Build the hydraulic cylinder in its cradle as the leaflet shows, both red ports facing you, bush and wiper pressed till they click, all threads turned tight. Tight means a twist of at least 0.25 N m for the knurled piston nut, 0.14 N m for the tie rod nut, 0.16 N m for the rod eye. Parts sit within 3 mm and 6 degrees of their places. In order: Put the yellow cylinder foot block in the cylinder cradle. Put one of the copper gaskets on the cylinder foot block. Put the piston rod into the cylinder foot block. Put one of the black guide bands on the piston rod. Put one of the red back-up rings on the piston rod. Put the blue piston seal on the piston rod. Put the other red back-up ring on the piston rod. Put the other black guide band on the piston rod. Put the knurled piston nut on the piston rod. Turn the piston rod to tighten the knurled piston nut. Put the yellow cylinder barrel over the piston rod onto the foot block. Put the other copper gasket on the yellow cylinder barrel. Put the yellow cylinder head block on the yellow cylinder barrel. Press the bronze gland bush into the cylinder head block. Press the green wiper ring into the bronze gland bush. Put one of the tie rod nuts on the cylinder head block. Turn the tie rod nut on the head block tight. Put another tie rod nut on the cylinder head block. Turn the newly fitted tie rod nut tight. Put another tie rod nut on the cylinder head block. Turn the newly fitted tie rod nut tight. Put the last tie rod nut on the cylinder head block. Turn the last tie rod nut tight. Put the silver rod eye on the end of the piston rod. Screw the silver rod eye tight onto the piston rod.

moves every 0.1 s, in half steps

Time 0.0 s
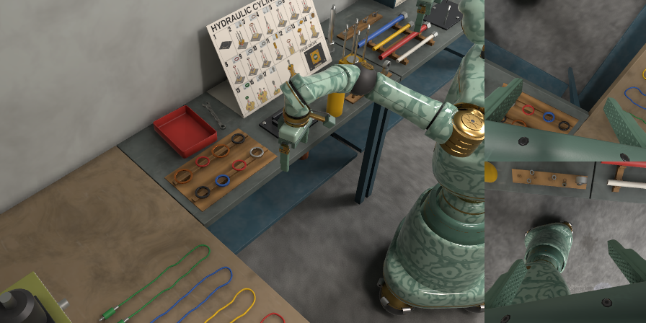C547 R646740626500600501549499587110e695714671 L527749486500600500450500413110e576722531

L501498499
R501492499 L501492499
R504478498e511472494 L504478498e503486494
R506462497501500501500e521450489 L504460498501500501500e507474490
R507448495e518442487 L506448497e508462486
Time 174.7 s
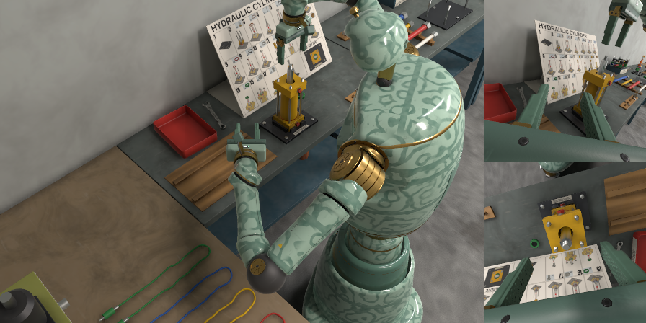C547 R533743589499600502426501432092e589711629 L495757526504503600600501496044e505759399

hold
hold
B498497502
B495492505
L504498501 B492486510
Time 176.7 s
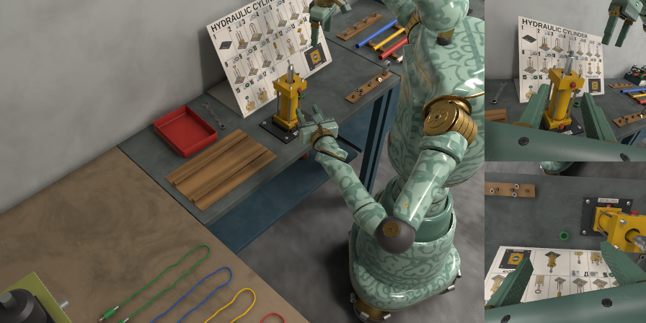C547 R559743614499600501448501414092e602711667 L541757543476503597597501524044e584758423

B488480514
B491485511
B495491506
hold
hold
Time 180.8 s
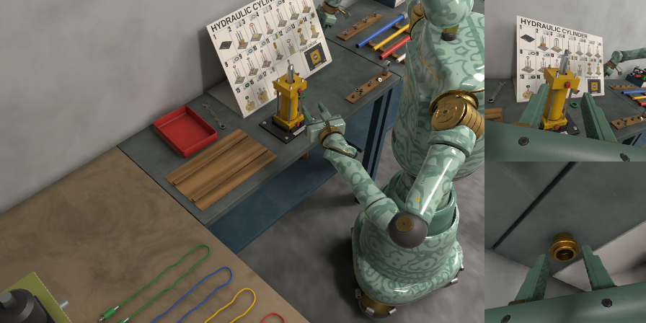C547 R570812717463593492522501402044e645729685 L545757545473503596596501526044e593758427

R501500499
R501500499499500501460
R500500500499500501460
R501498501501500501460
R499504501500500500490
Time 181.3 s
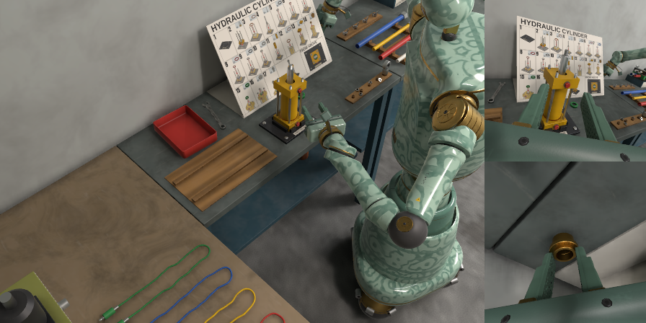C547 R571811717462592492522501402028e645729685 L545757545473503596596501526044e593758427

R499502501500500500490
R500502500500500500490
hold
hold
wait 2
R500478500
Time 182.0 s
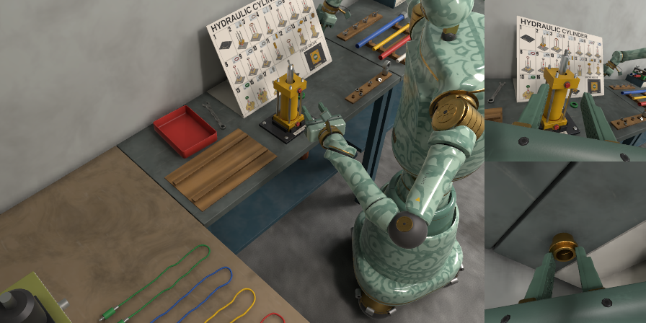C547 R571811717463592492522501403028e645729685 L545757545473503596596501527044e593758427

R504448498
R520414494500498500500
R536394487500494500500e569500490
R546386480500490500500e572504490
R546388471500484500500e559502486
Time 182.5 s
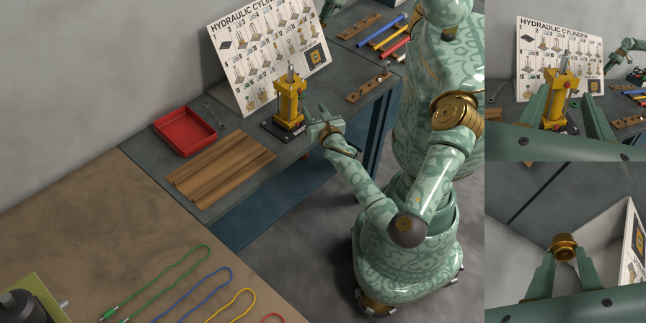C547 R578786714463592491527501404028e660728683 L545757545474503596596501526044e592758427

R530396449500476500500e539496490
R510408425499472499500e518494495
R482430404499472499500e500494500
R463452393499472499500e482496505
R453462389500474500500
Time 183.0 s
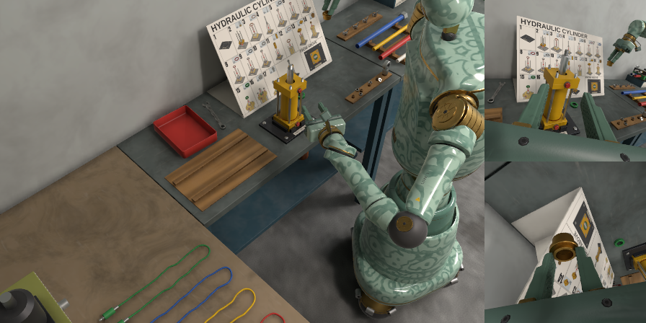C547 R575767691467593482550501413028e664727682 L545757545473503596596501527044e593759427

R452466387499476501500
R450468386497474500500
R450468386497474500500
R450468386500476500500
R452468387500476500500
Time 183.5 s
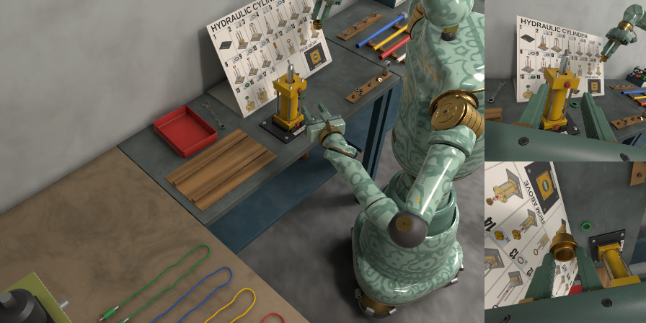C547 R562758660471593475568501426028e650724684 L545757545473503596596501527044e593758427

R453468389497476500500
R453468389497476500500
R452468390499476501500e408476491
R450468389499476501500e403470481
R452466390499476501500
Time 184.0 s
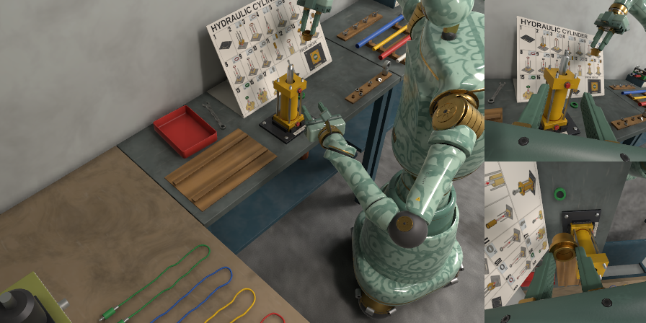C547 R549749630478592469583500444028e625719682 L545757545473503596596501527044e593758427

R452468390499476501500
R452468390499476501500
R453468392499476501500
R456476391499478501500
R460484393499478501500
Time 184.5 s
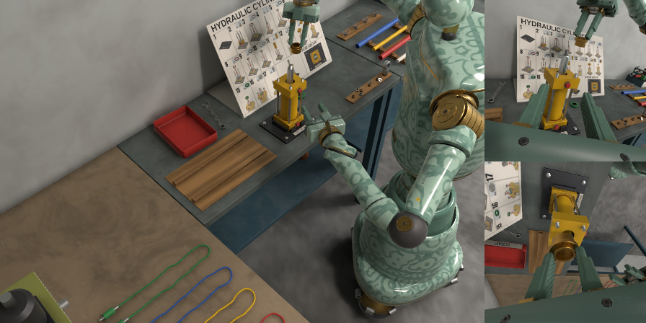C547 R536742600486592465593500463028e598712669 L545757545473503596596501527044e593758427

R471494413499482501500
R482498443499490501500
R492498473499496501500
R498498493
hold
hold
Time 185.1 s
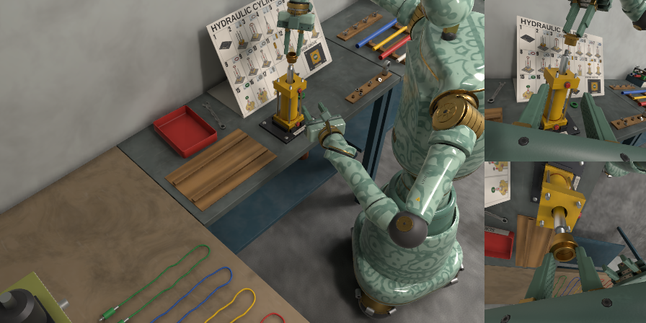C547 R533742589488592463595501470028e588711660 L545757545473503596596501527044e593759427

R499516499
R496532496
R494536497
R499528499501500501500
R501522499
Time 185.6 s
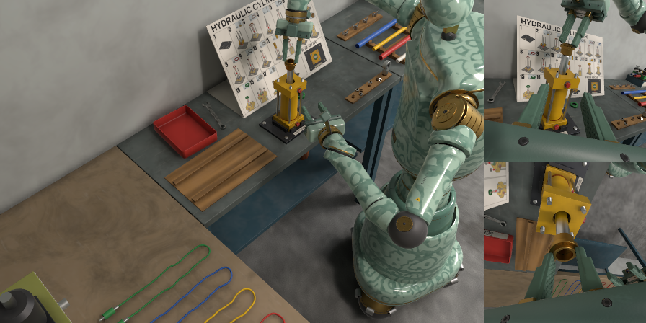C547 R532749588487592464595501470028e587714660 L545757545473503596596501527044e593759427

R501516499
hold
hold
hold
R501518501
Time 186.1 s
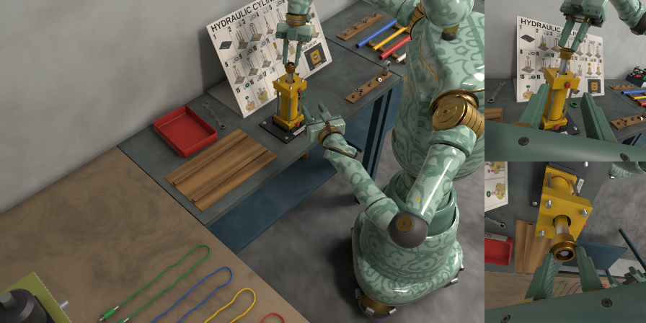C547 R532752588487592464595501470028e587715660 L545757545473503596596501527044e593759427

R501538501
R499546501
R500544500
R500536500
R500528500
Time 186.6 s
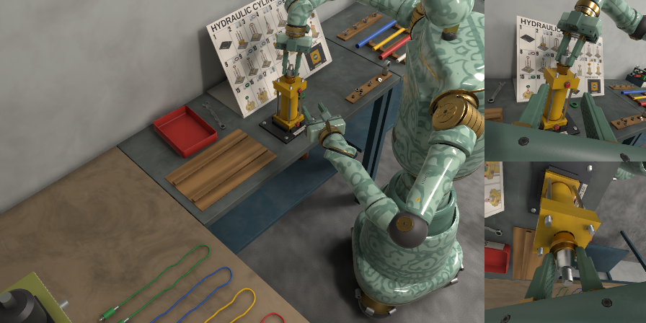C547 R532763588487592464595501470029e588721661 L545757545473503596596501526044e593759427

R500522500
R499528501
R499512501
hold
hold
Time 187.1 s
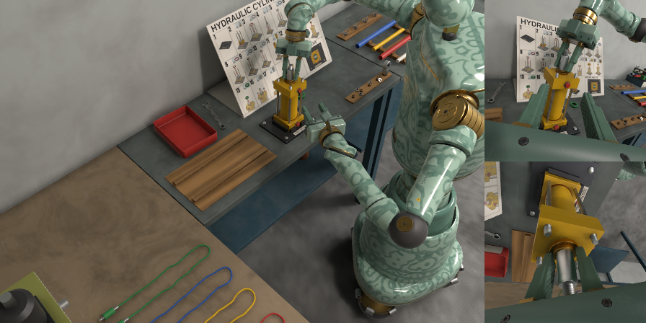C547 R532766588487592463595501470028e588723662 L545757545473503596596501527044e593759427

hold
R499510501
R499518501
R499524501
R499530501
R497530500
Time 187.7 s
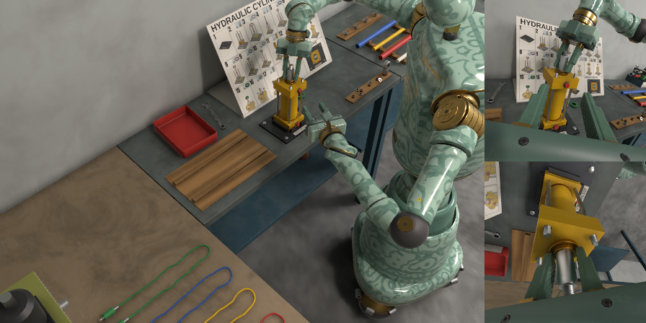C547 R532767588487592462595501470028e588724662 L545757545473503596596501527044e593759427

hold
hold
R499520501e497498497
R499512501
R499504501
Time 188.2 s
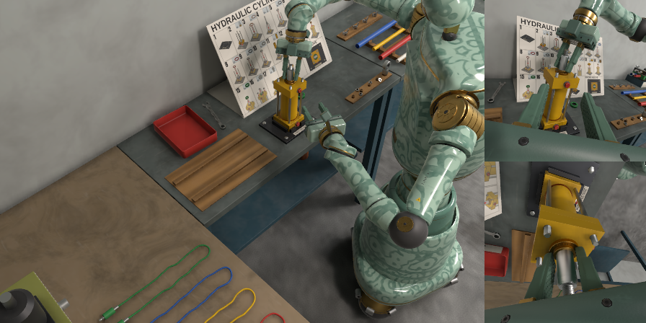C547 R532767588487592463595501470028e588723662 L545757545473503596596501527044e593759427

R499496501
R499494501
hold
hold
R500494500500500500515
hold
